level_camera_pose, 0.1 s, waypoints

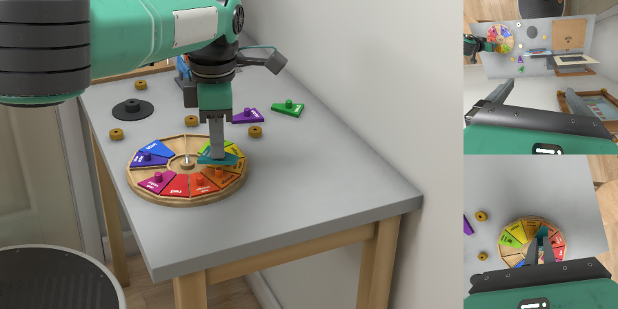R -35 520 835, 1 100 0, 6 0 -100, 11. L -58 75 1182, 0 100 0, -13 0 99, 110. Camera 1383, -1 54 84, 100 2 0
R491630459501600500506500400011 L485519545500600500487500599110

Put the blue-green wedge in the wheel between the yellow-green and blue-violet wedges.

R487630465500600499484499401000
